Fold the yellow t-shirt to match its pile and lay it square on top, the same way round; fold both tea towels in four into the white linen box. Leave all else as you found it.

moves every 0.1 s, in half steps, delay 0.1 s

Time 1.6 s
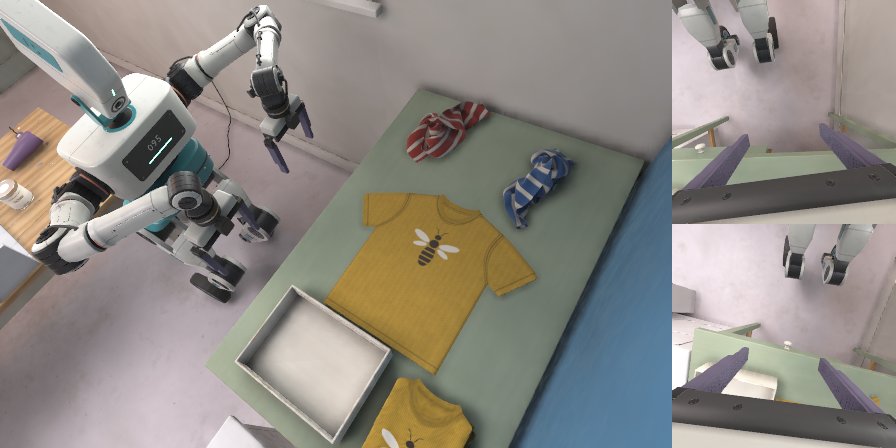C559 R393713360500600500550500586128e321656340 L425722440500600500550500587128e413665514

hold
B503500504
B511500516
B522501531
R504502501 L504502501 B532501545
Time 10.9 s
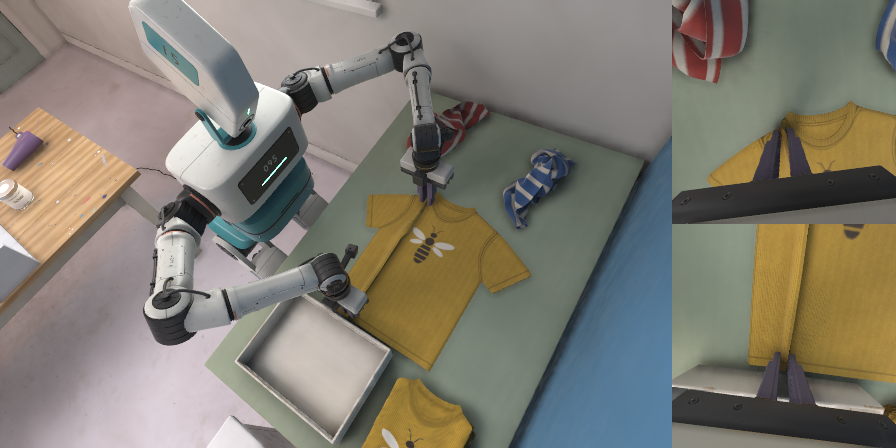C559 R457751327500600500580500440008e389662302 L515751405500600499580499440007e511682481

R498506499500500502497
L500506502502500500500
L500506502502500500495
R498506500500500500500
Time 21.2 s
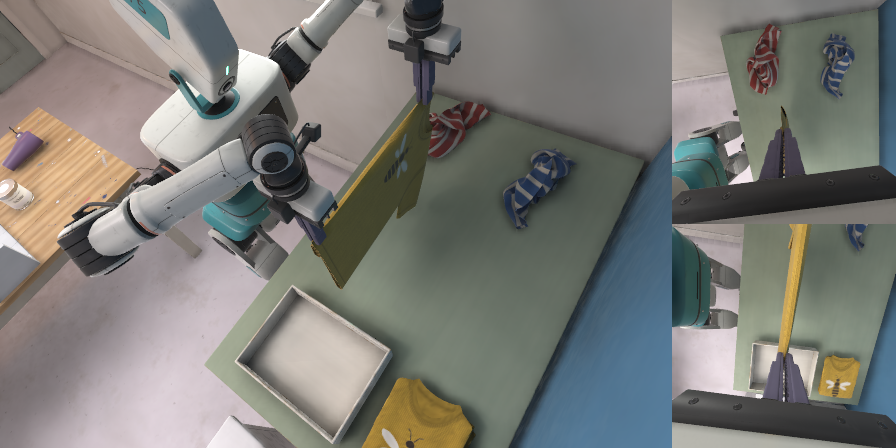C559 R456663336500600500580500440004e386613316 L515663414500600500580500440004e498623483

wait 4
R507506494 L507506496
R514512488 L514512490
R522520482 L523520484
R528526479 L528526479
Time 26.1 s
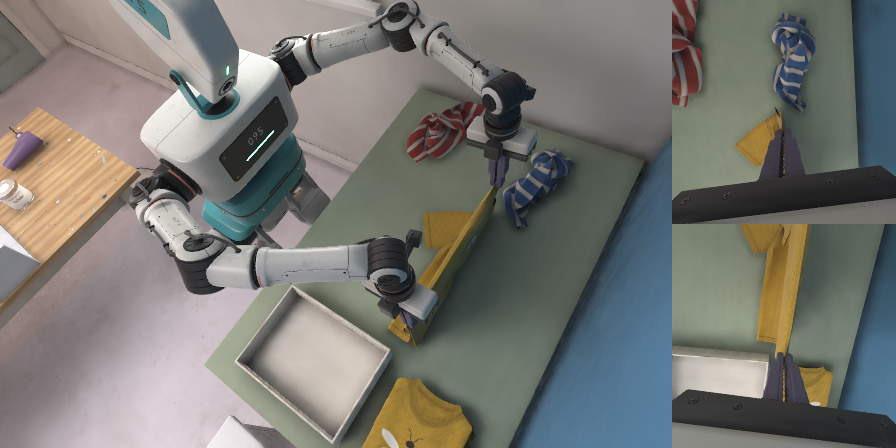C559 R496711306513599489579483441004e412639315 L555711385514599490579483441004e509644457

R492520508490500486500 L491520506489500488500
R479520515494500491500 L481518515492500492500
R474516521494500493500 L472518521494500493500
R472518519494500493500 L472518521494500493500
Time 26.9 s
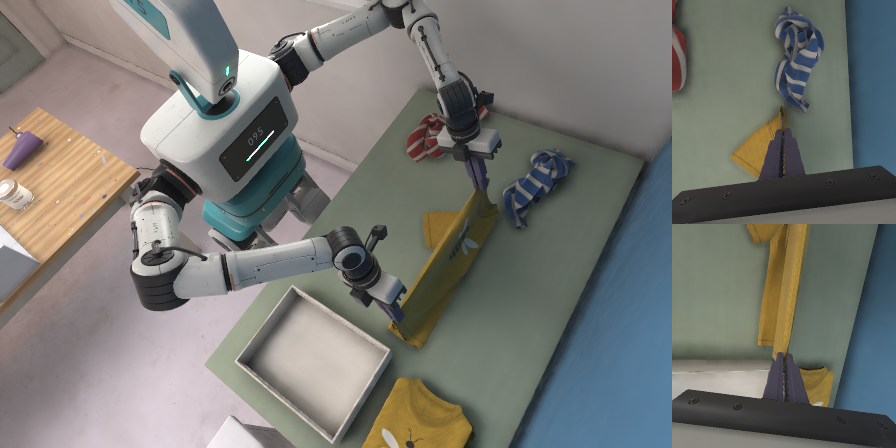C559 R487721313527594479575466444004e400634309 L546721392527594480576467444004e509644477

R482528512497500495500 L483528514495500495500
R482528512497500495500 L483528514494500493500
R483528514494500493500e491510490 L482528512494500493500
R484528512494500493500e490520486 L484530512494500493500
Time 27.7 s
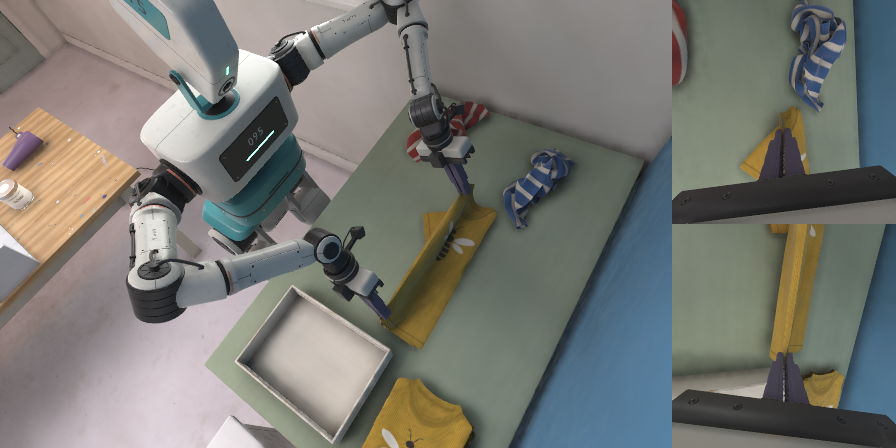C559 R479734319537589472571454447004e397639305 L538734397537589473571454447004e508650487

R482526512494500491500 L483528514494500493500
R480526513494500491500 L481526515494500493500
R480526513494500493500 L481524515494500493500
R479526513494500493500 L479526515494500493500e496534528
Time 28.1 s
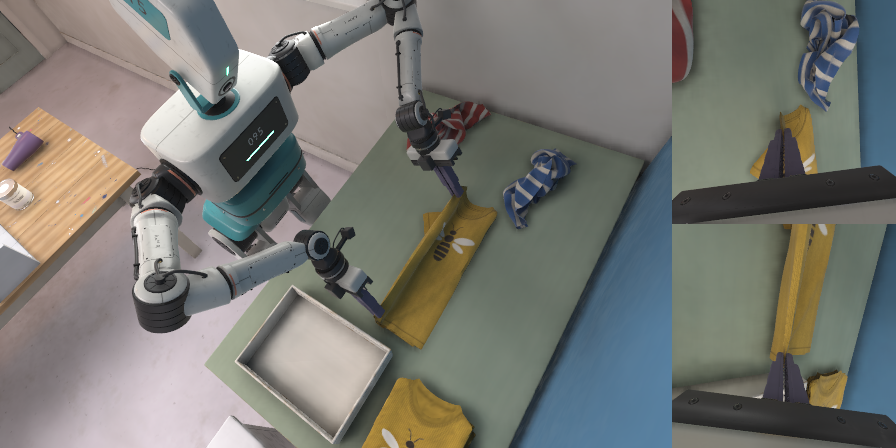C559 R475740321542585468568447450004e396644303 L534740400542585469569448449004e508654491

R479524515494500493500 L479524515494500491500
R479520517494500493500 L479520517494500491500
R478520518494500493500 L479520517494500491500
R476520518494500491500 L478520518494500491500
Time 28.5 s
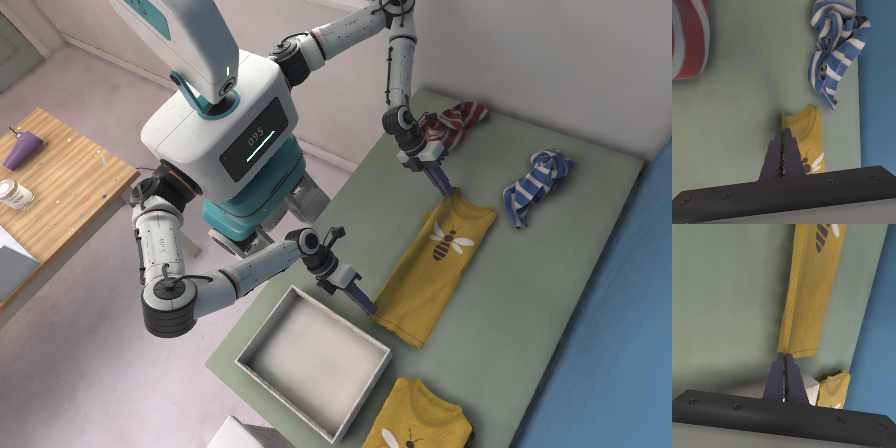C559 R471745325547581465565441452004e397649302 L529745404547581465565441452004e507660496

R475518516494500491500 L478516518494500491500
R480512513494500493500 L481512515494500493500
R486508510 L486510512497500495500
R493506506498500499500 L493506506
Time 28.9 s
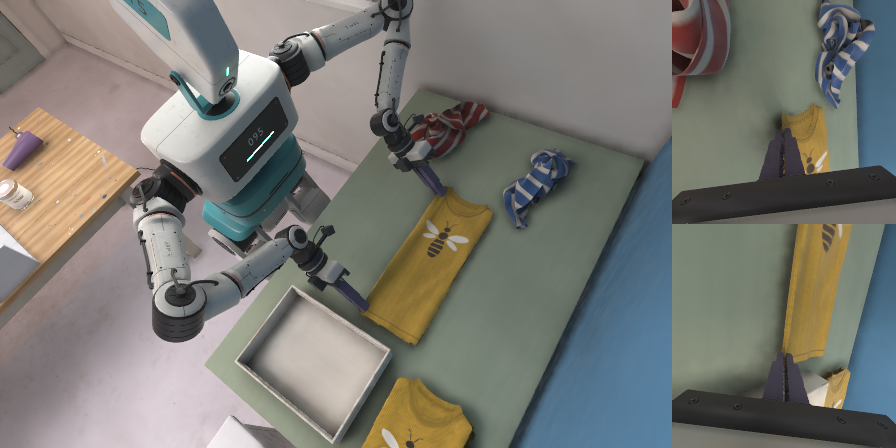C559 R466747328551577462562436454004e398653301 L525748407551577461561436454004e505664500

hold
hold
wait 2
R500500500500500500504 L500498500500500500510
L500498500500500500505
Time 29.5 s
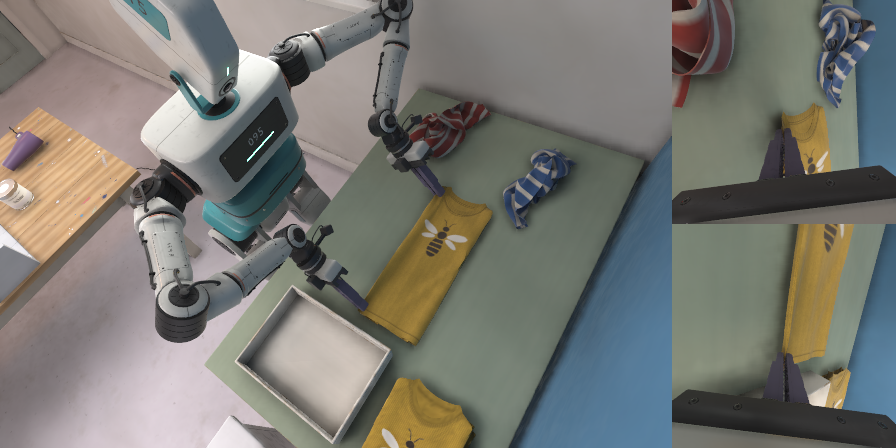C559 R466748328552577462562436455004e398654302 L525748407551577462561436454004e505664500

R500500500500500500508 L500500500500500500509
hold
R500498500 L500500500
hold
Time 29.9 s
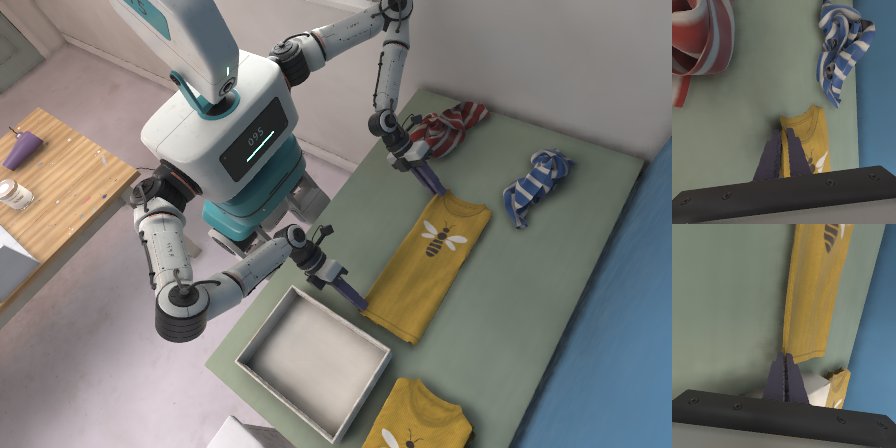C559 R466748328552577462562436455004e398654301 L525748407551577462561436454013e505664500

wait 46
R500500500500500500506 L500500500500500500506
hold
hold
hold
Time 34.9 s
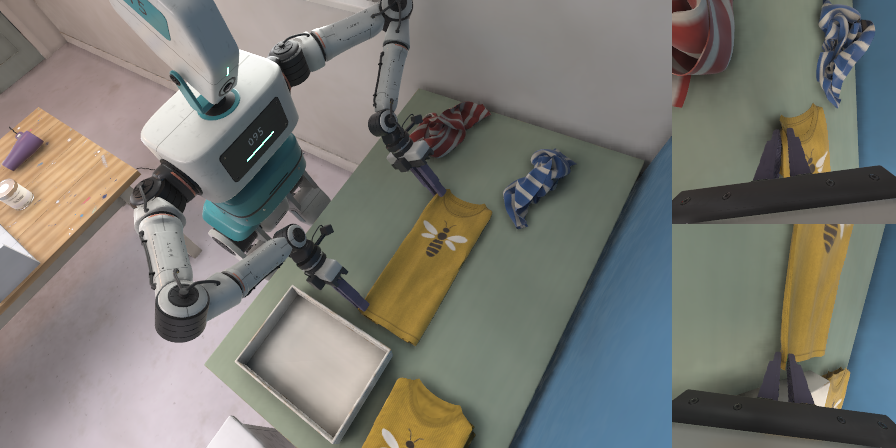C559 R466748328552577462562436455012e398654301 L525748407551577462561436454013e505664500

hold
hold
R497498503 L497498503
R491496506 L491496506
R484494512500502500504e505494503 L484494512500500500504
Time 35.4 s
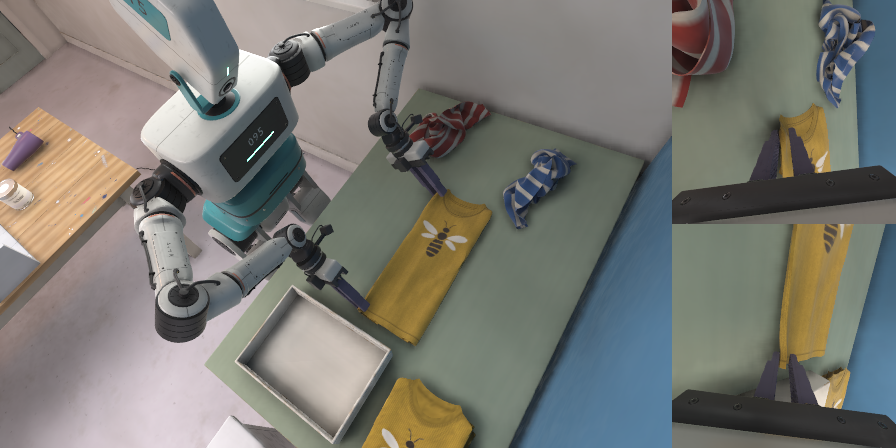C559 R466747329552577462562436455018e398654301 L524747408551577462561436454019e505664501

R479492515e505494503 L477492516
R476488518500500500508e498494499 L476488518500500500508
R474484519502500501500e493486498 L476482520500500502500
R474476519503500503509 L474474521503500503511
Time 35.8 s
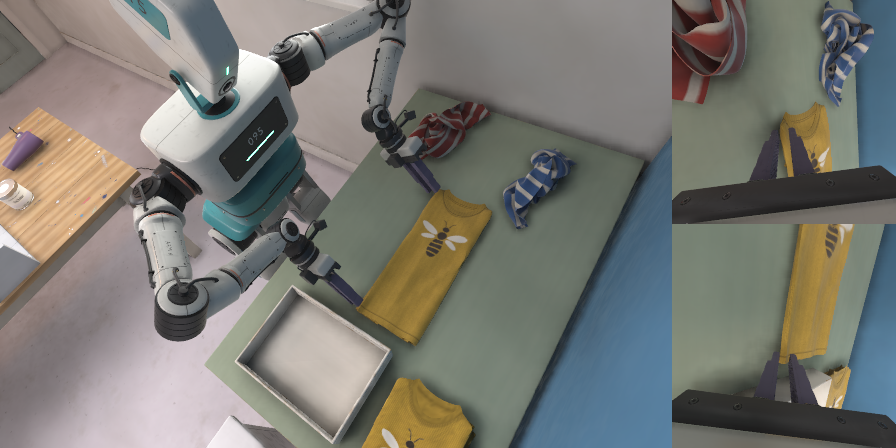C559 R461745332551577462562436454026e398652302 L519745411551577461561436454026e503664505

R472466521503500505500 L472468521503500503500
R477472516 L479472515503500503500
R490486509 L489486507
hold
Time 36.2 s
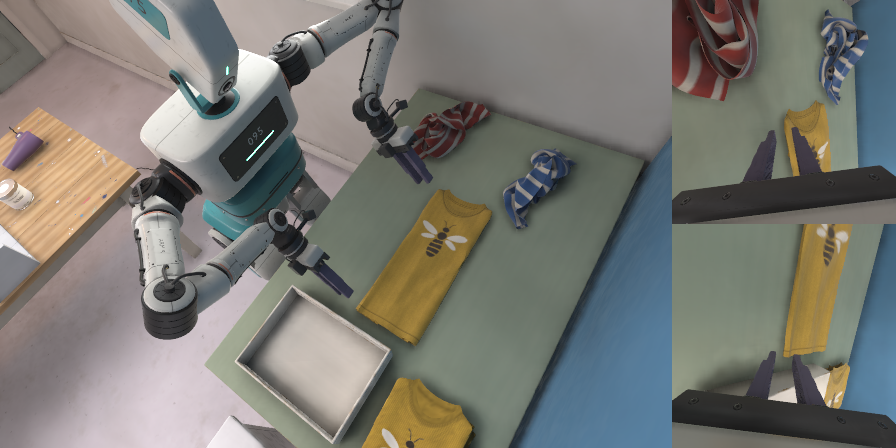C559 R455739336550579463563438453030e396648302 L514739415549579463563438453030e500662509

hold
hold
R505494503504506499500 L500498502500500502500
R508488508509512496503 L501494504503500503500
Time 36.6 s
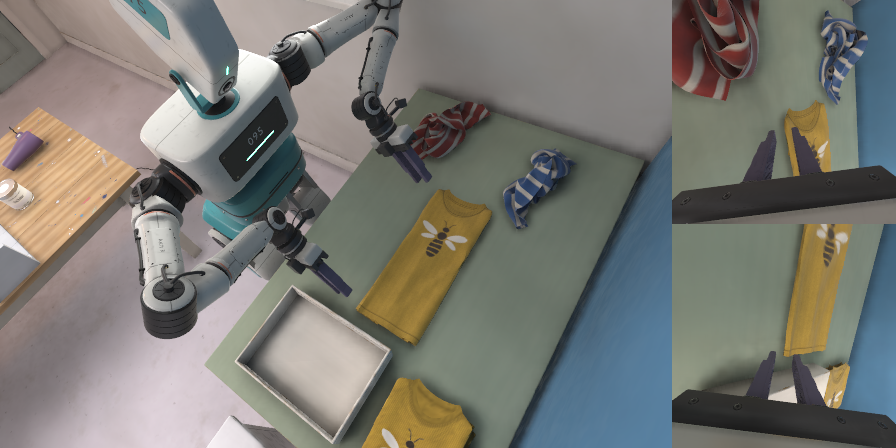C559 R455739336549579463563439452030e396648302 L514739415549579463563439452030e500662509

R513482511513520493500 L501490506505498505500
R518480514517526492504 L501488506506498507500
R522480515517526492500 L501486506506500509500
R525480517517526492500 L499486506506500509500
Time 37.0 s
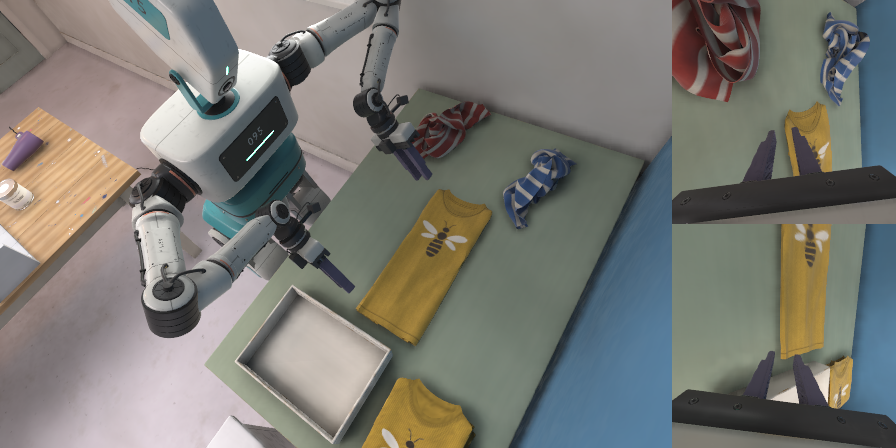C559 R459735339547580464551442436034e398648303 L515737416545583466566444451030e500660510

R525482517518528489500 L501486506506500507500
R527486516518528489503 L501486506506500507500
R528488516519528491500e519502512 L502486508506500509500
R529490518519526491500 L504486507506500509500
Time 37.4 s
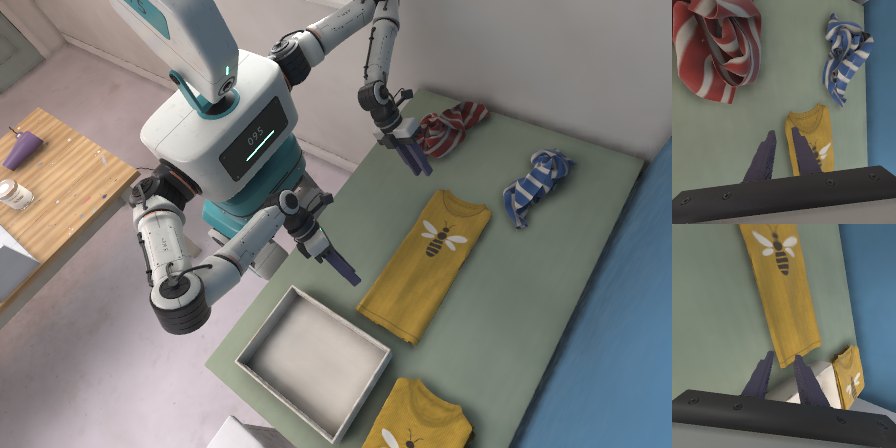C559 R465731343545582465531449420037e402649304 L514733418540587470569450448030e499659510

R531492519516526490500 L503486505506500507500
R531496519516528490503 L503486505506500507500
R533498519517528492500 L503486505506500509500
R535498518517526492500 L503486505507500511500
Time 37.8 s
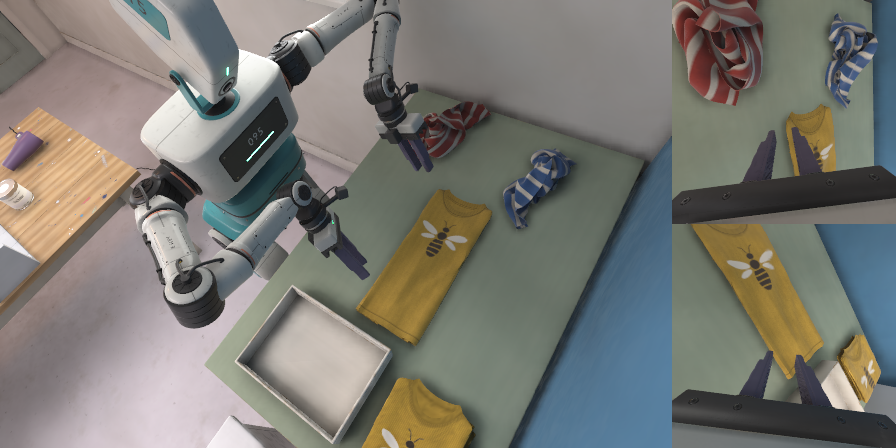C559 R471730347543584466509459409040e408652307 L515730419535590474572457446030e499657510

R537500518517528492500 L505486505509500510500
R538504520517528492504 L505486505509500510500
R542506521517528492500 L505484505509500512500
R544508520517528492500 L504486507509500512500
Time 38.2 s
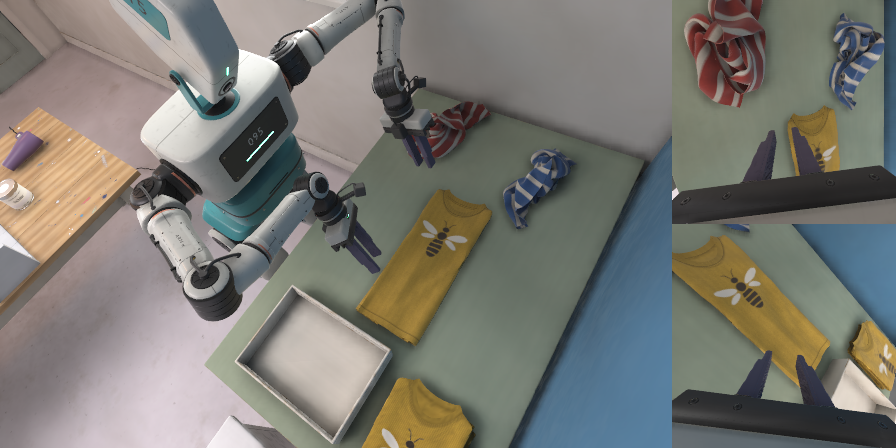C559 R480730351541585468487471405044e414656312 L516727420527594480576466444030e500654508

R546510520515528492500 L504486507509500512500
R550512519515528492503e531518527 L505484505509500512500
R552514518517528492500e530516530 L505484505509500510500
R552518518517528492500 L504486507509500510500
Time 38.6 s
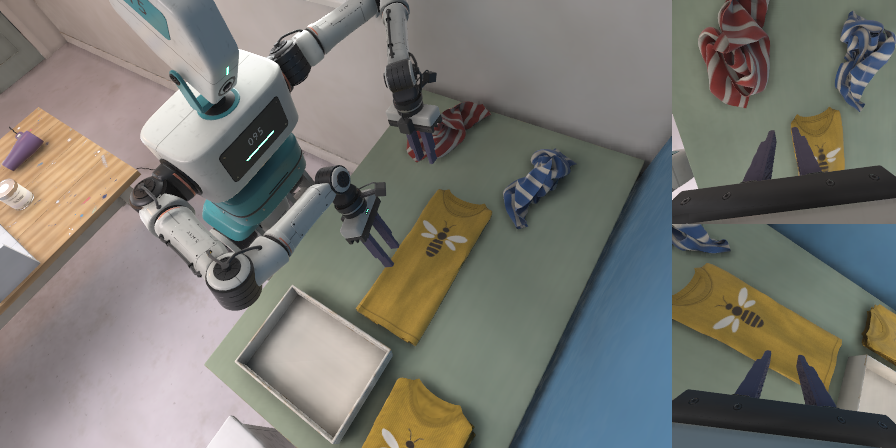C559 R491733356538587470464484408047e421660318 L517723422518598486578478442030e501652505

R554520520517528492500 L504486507509500512500
R555518522515528492503 L505484505509500512500
R545516516513522493500 L503488503508500508500
R533514510509516496500 L503492503506500507500
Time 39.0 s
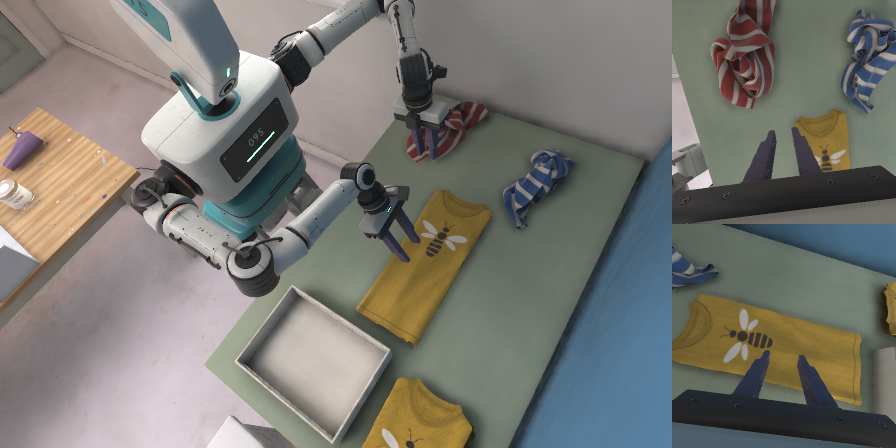C559 R502737360536589472445496417050e427666326 L518720423509599493580489441030e503650502

R518508506
hold
R500498500500500498500
hold
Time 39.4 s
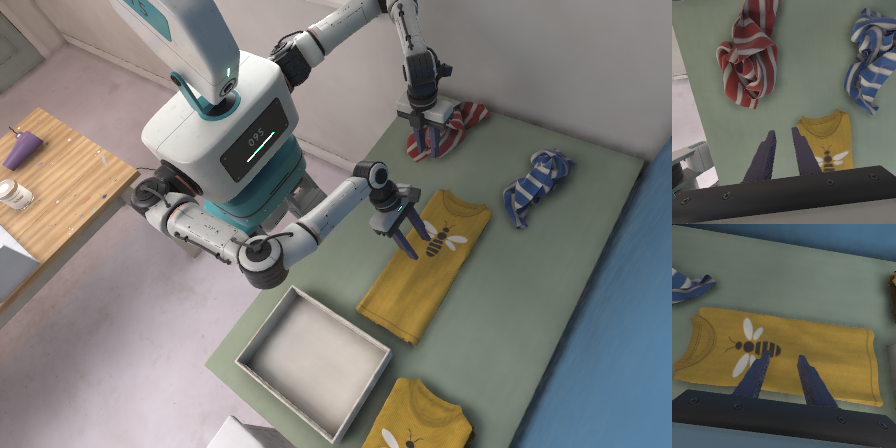C559 R506738362536589473440499420050e429667328 L518720423507600495580492440030e503650501

L500500500
R501504498
R506522492
R513540487
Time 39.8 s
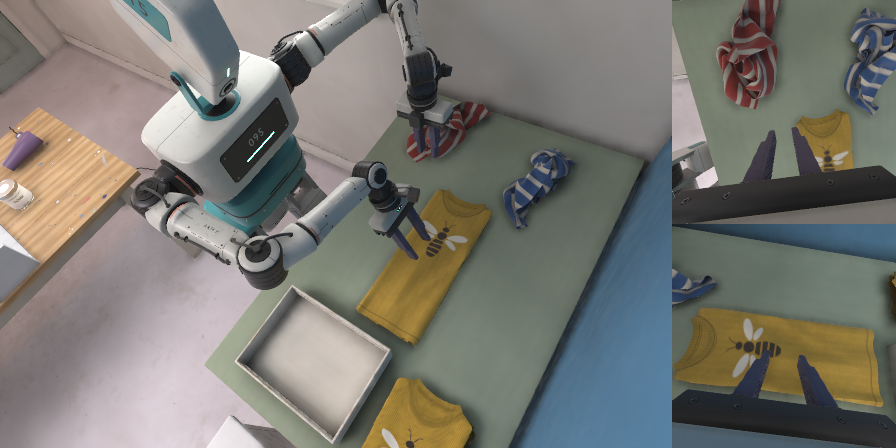C559 R506739361536589473440500420050e429668328 L518720423507600495580492440030e503650501

R513542487
R510536489
R507526494
R503520497
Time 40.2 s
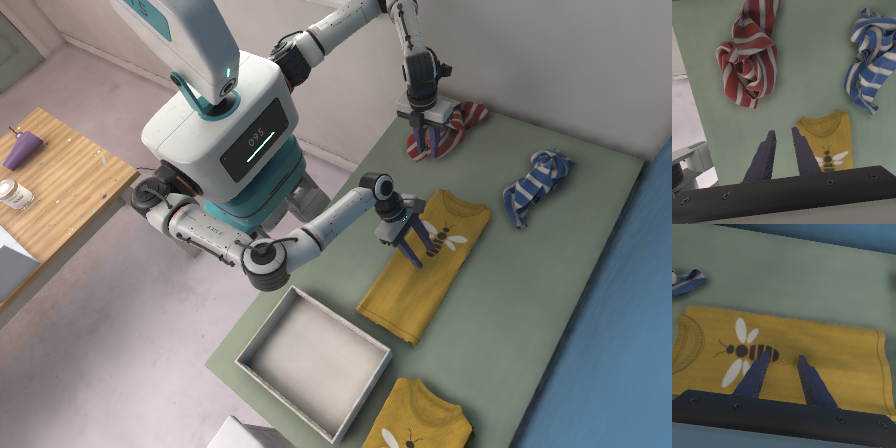C559 R508748358536589473440499420050e429673328 L518720423507600495580492440030e503650501

R504514499
R502510500
R500506500
hold
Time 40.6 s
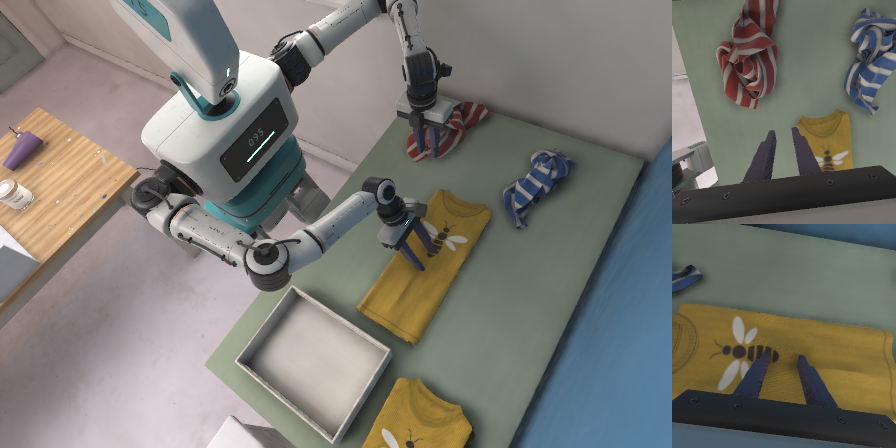C559 R509750358536589473440500420050e429674329 L518719423507600495580491440030e503650501

hold
hold
R500506500500500500494
hold
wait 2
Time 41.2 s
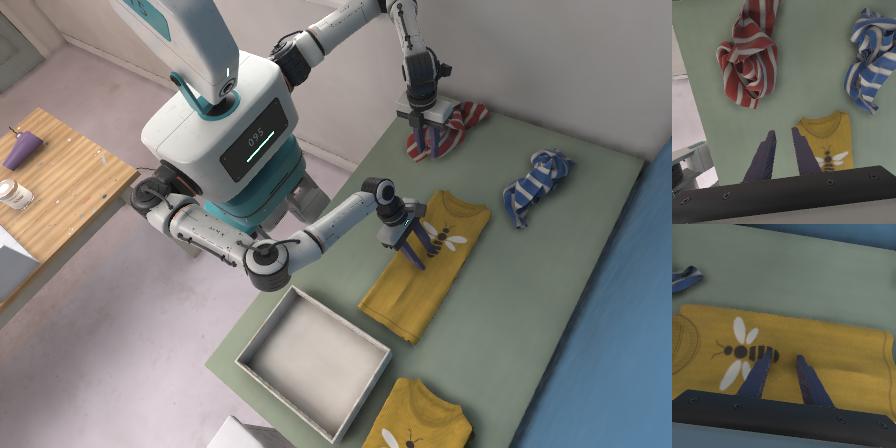C559 R509750358537589473440500420044e429674329 L518720423507600495580492440030e503650501

R498504499500500502494
hold
hold
hold
R500506498500500500494
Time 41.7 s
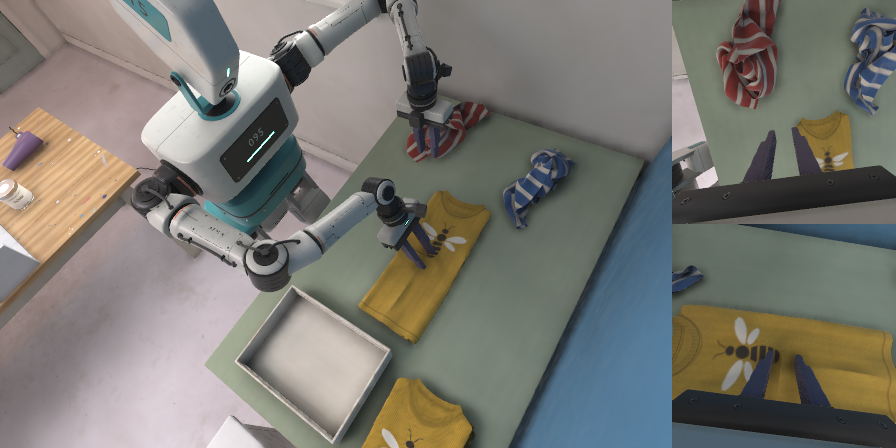C559 R509750358537589473440500420039e429674329 L518720423507600495580492440030e503650501

hold
hold
hold
R498504500500500502495
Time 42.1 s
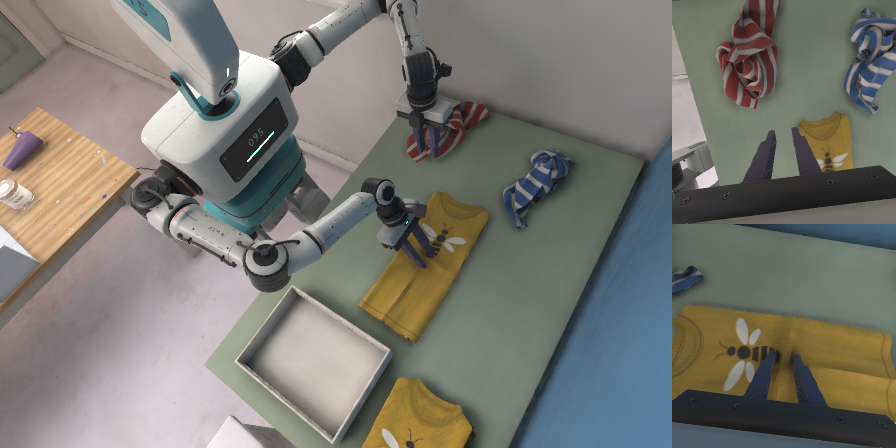C559 R509750358537589473440500420033e429674328 L518719423507600495580491440030e503650501

hold
hold
hold
R498506499500500500494
hold
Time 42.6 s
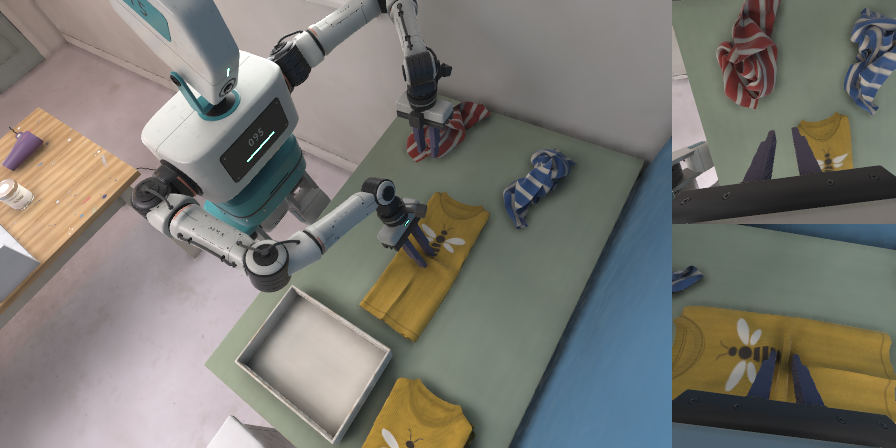C559 R509750358537589473441500420022e429674328 L518720423507600495580492440030e503650501

hold
hold
R500506500499500502494
hold
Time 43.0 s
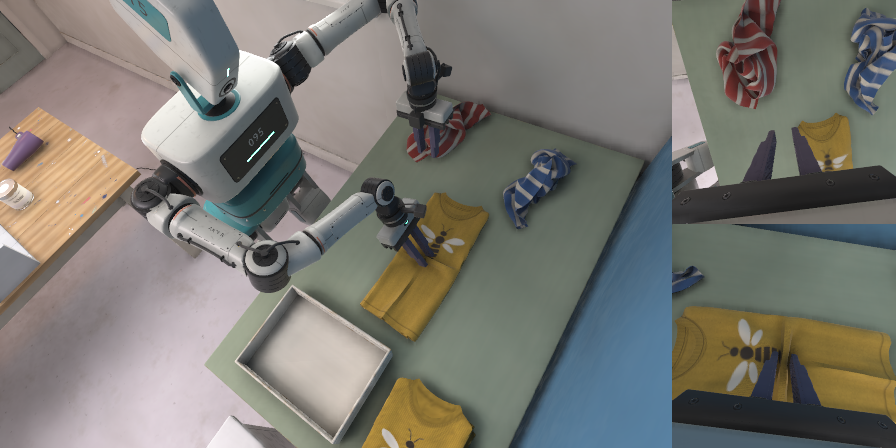C559 R509750358537589473441500420017e429674329 L518719423507600495580491440030e503650501

hold
hold
R498504499500500500494
hold
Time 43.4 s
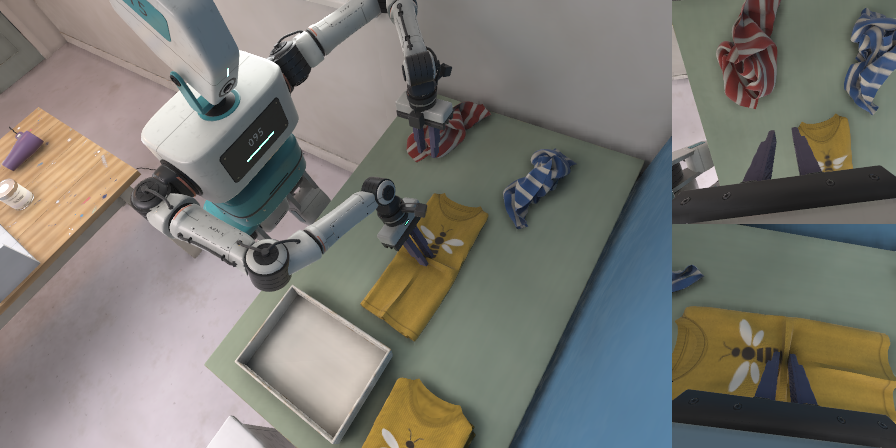C559 R509750358537589473441500419011e429674329 L518720423507600495580492440030e503650501

hold
hold
R498506500500502502496
hold
hold
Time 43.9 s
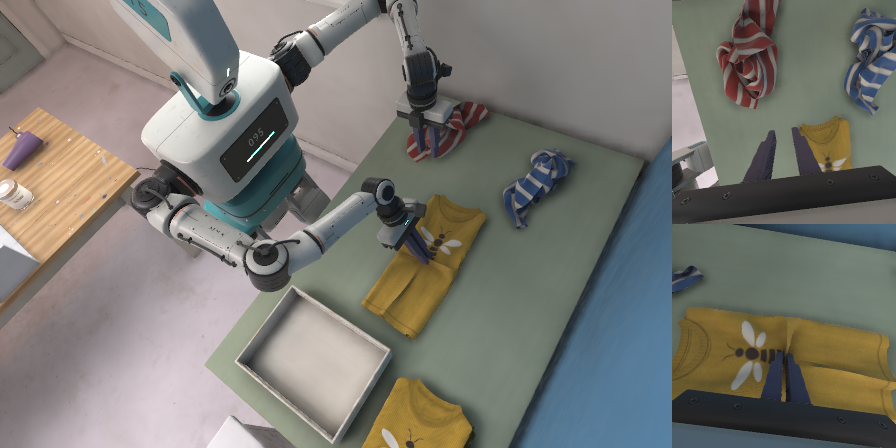C559 R509750358537589472440500420007e429674329 L518719423507600495580492440030e503650501

hold
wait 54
R498494500
R498484500
R500468500
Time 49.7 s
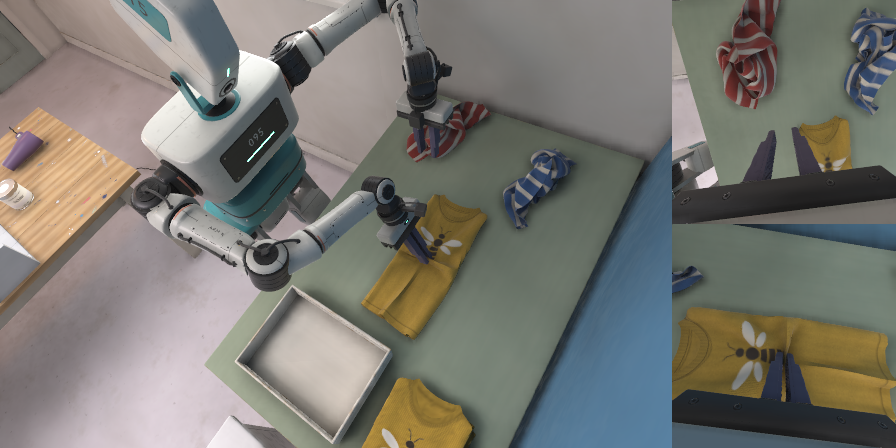C559 R509748358536589472440500420007e429673329 L518720423507600495580492440030e503650501

R500456500
R502452500
R500452500
R500452500
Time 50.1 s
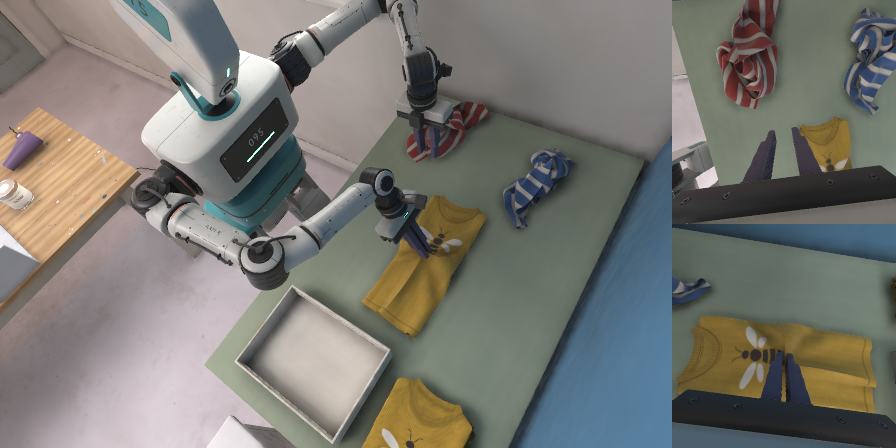C559 R509738358536589473440500420007e429668328 L518720423507600495580492440030e503650501

R500454498
R500454498
R500452500
R500452500
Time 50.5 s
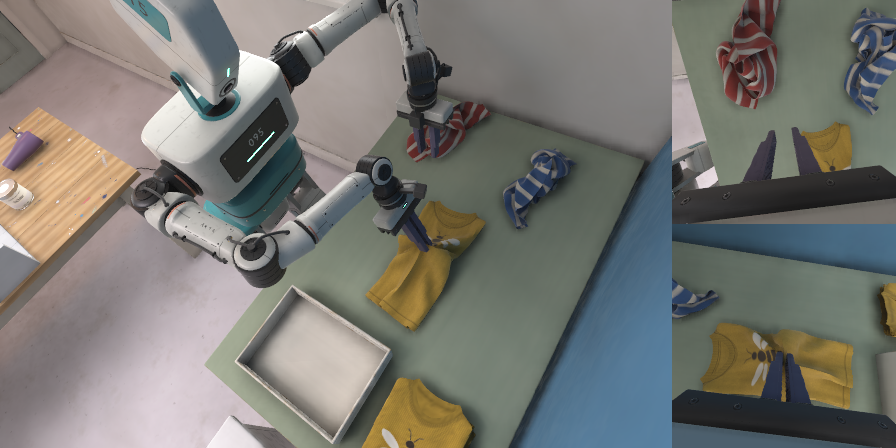C559 R509728358536589473440500420007e428662327 L518720423507600495580492440030e503650501

R500454500
R500454500
R500452500
R502452500
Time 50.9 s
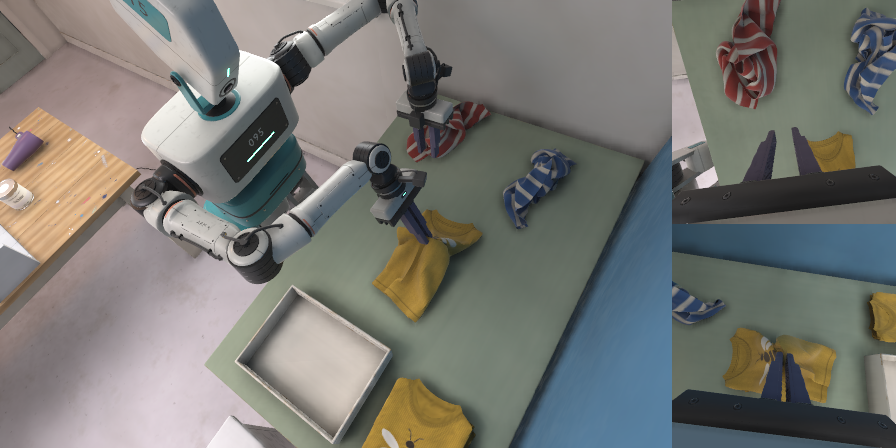C559 R509717358536589473440500420007e428657327 L518720423507600495580492440030e503650501

R501452498
R500452498
R500452498
R500454498
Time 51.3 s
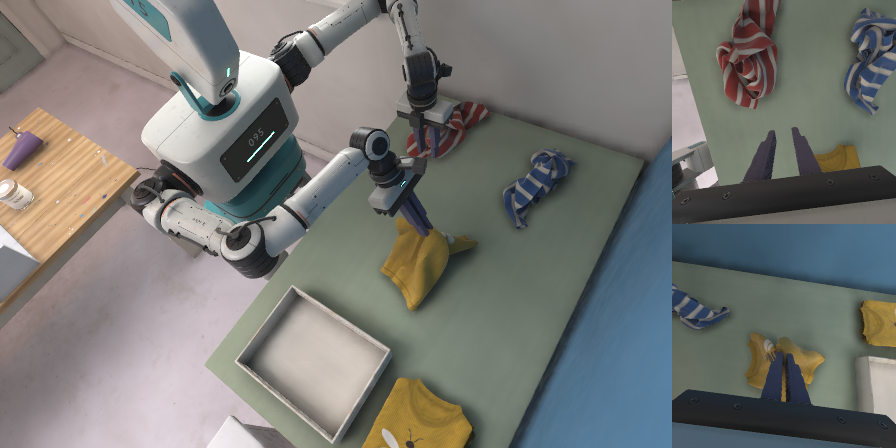C559 R509706358536589473440500420007e427652328 L518720423507600495580492440030e503650501

R501456498
R501456496
R500456492
R501458485
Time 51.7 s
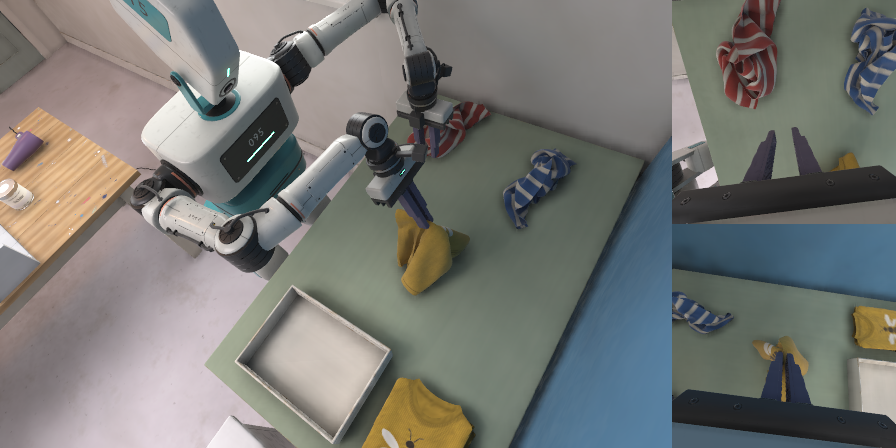C559 R509696357536589473440500420007e427647329 L518720423507600495580492440030e503650501

R501458479
R502460473
R501462471
R501468477
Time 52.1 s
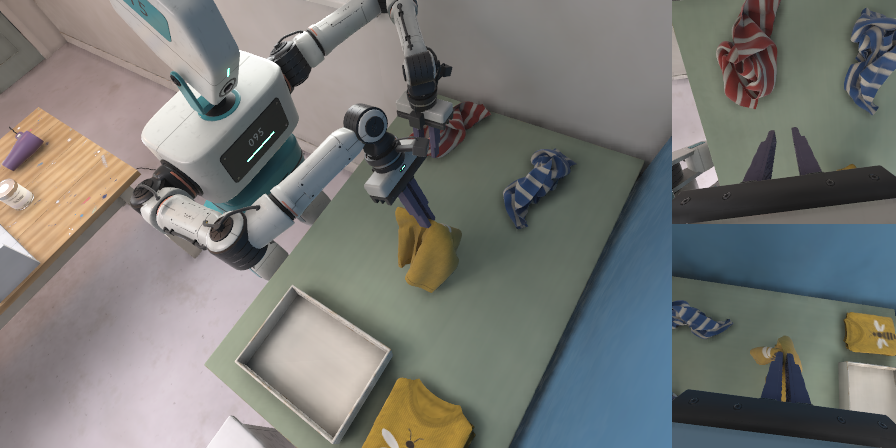C559 R509687351536589473440500420007e425643328 L518720423507600495580492440030e503650501

R500478482
R500490490
hold
hold
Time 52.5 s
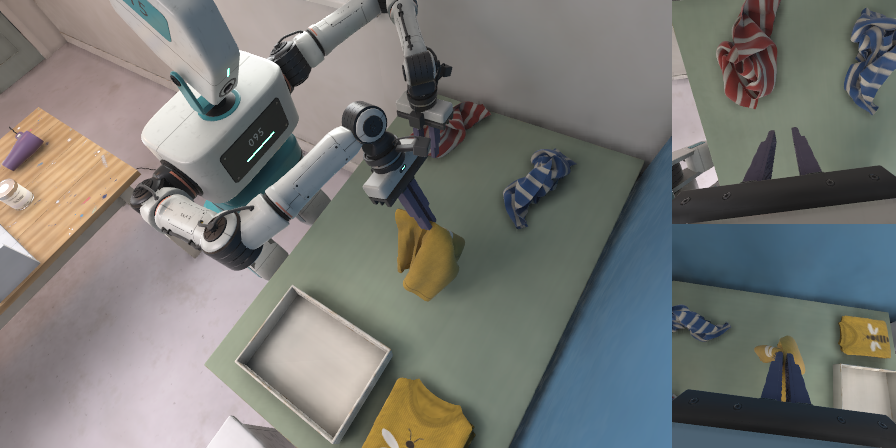C559 R509685349536589473440500420007e424642327 L518720423507600495580492440030e503650501

hold
hold
hold
hold
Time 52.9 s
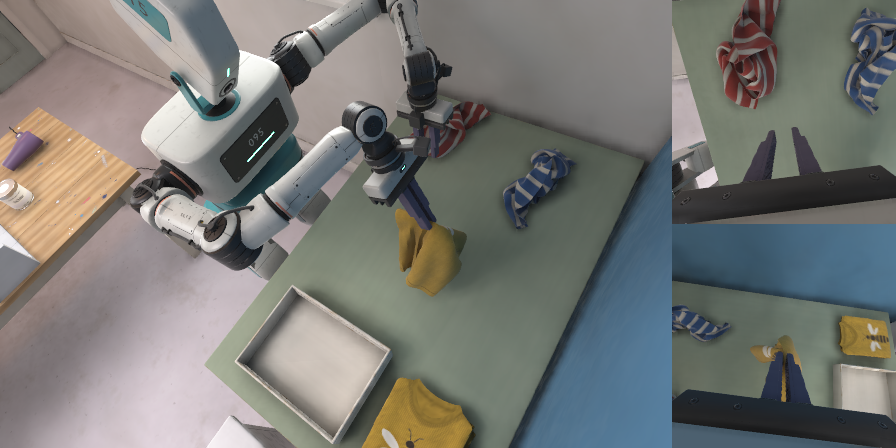C559 R509685349536589472440500420007e424642327 L518720423507600495580492440030e503650501

hold
hold
hold
hold
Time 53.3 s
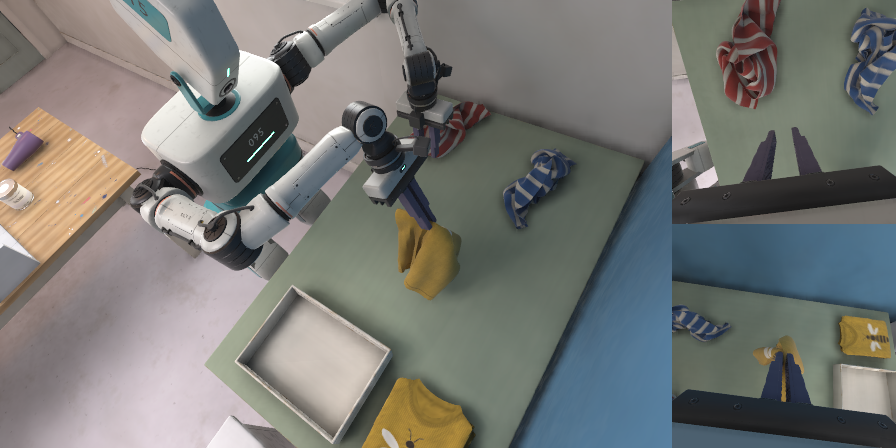C559 R509685349536589472440500420007e424642327 L518720423507600495580492440030e503650501

hold
hold
hold
hold
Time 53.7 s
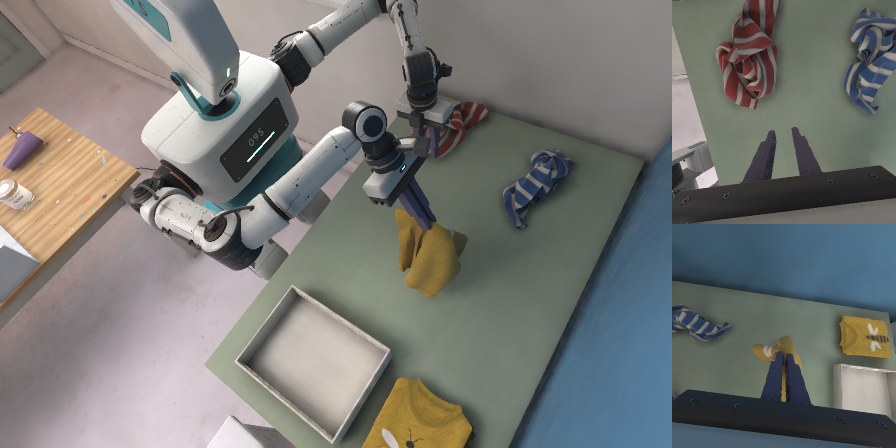C559 R509685349536589472440500420007e424642327 L518720423507600495580492440030e503650501

hold
hold
hold
hold
